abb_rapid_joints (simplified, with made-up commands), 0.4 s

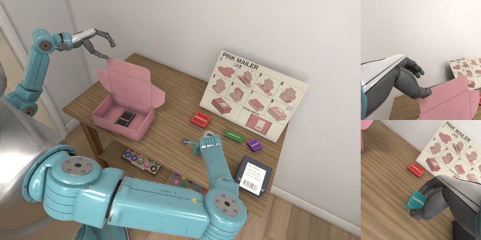R joints 65 71 -84 97 60 -31 41, 512 -369 55, 0 17 -99, 100 3 0, 49, tips 15 15 124, 21 79 125, 4 79 125. L joints 38 13 -8 121 33 -72 34, 564 111 325, 39 -63 -67, -88 -4 -47, 43, tips 15 -18 125, 21 -76 126, 4 -76 125. Torso joints 319. Base. Camera -11 -474 841, 60 25 -76, 47 -88 8
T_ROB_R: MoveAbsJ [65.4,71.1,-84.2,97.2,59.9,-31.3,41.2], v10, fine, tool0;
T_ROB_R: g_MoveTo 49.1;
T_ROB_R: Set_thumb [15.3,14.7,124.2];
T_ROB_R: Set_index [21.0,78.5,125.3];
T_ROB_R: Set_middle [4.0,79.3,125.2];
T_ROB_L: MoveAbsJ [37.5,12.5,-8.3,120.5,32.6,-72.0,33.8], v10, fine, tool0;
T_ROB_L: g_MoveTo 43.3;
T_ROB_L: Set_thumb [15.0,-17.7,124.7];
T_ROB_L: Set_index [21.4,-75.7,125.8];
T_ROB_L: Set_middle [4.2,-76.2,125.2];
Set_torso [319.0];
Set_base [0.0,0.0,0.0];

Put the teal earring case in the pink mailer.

T_ROB_R: MoveAbsJ [70.7,72.3,-79.8,107.8,59.5,-43.7,46.5], v200, fine, tool0;
T_ROB_R: g_MoveTo 34.2;
T_ROB_R: Set_thumb [16.2,30.2,122.1];
T_ROB_R: Set_index [20.8,68.0,124.1];
T_ROB_R: Set_middle [4.1,73.0,124.1];
T_ROB_L: g_MoveTo 43.4;
T_ROB_L: Set_thumb [15.2,-17.4,124.7];
T_ROB_L: Set_index [21.4,-75.8,125.7];
T_ROB_L: Set_middle [4.3,-76.3,125.1];
Set_base [0.0,0.2,0.0];
